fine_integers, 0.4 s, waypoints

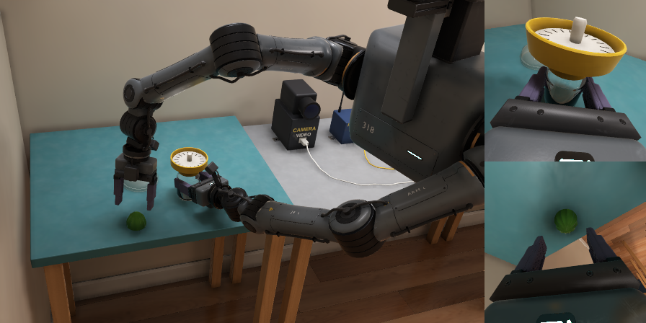R 534 -403 75, 15 14 -98, -71 71 0, 74. L 346 -439 56, 10 -98 -19, -99 -10 0, 64. Base. Camera 981 550 911, -53 -64 -55, -80 59 9
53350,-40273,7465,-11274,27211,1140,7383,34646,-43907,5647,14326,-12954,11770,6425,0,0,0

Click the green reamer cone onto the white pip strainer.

53156,-39924,3366,-11261,27214,1257,7383,34650,-43906,5651,14332,-12945,11761,5493,0,0,0
